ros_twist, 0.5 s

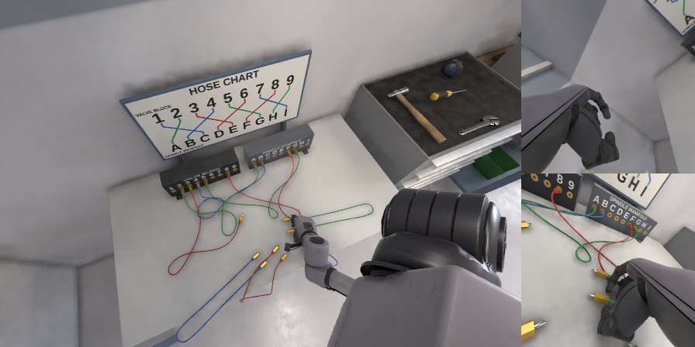R 187 -308 -3, 11 6 -99, 48 -88 0, 12, tips 15 27 108, 23 65 110, 5 43 74, -11 41 65, -27 38 59. L 406 311 296, 48 15 -86, -87 21 -45, 12, tips 16 -28 108, 23 -66 109, 5 -43 74, -11 -40 66, -27 -38 59. Base. Head -58 62. Camera 194 -55 896, 25 -40 -88, -85 -52 0

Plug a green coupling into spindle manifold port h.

right_twist: {linear: {x: 0.000, y: -0.001, z: 0.000}, angular: {x: 0.00, y: 0.00, z: 0.00}}
right_gripper: {position: 0.012}
right_thumb: {thumb_x: 0.000, thumb_y: 0.000, thumb_z: 0.000}
right_index: {index_x: 0.000, index_y: 0.000, index_z: 0.000}
right_middle: {middle_x: 0.000, middle_y: 0.000, middle_z: 0.000}
right_ring: {ring_x: 0.000, ring_y: 0.000, ring_z: 0.000}
right_little: {little_x: 0.000, little_y: 0.000, little_z: 0.000}
left_twist: {linear: {x: 0.000, y: 0.000, z: 0.000}, angular: {x: 0.00, y: 0.00, z: 0.00}}
left_gripper: {position: 0.012}
left_thumb: {thumb_x: 0.000, thumb_y: 0.000, thumb_z: 0.000}
left_index: {index_x: 0.000, index_y: 0.000, index_z: 0.000}
left_middle: {middle_x: 0.000, middle_y: 0.000, middle_z: 0.000}
left_ring: {ring_x: 0.000, ring_y: 0.000, ring_z: 0.000}
left_little: {little_x: 0.000, little_y: 0.000, little_z: 0.000}
cmd_vel: {linear: {x: 0.000, y: 0.000}, angular: {z: 0.000}}
head: {pan: 0.00, tilt: 0.00}
